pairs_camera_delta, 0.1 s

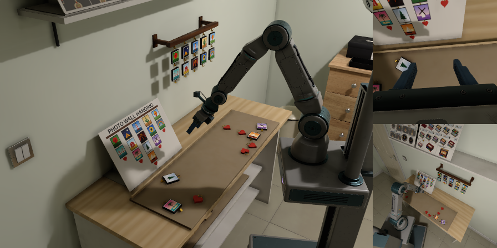R 35 20 1652, -48 65 58, 51 -33 79, 71. Base. Camera 1061, -1 -86 -50

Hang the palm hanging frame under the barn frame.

position x=-22 y=+53 z=-42 rotation rx=-3.7 ry=+4.7 rz=-6.1 | base forward=+0 left=+0 turn_left=+0.0
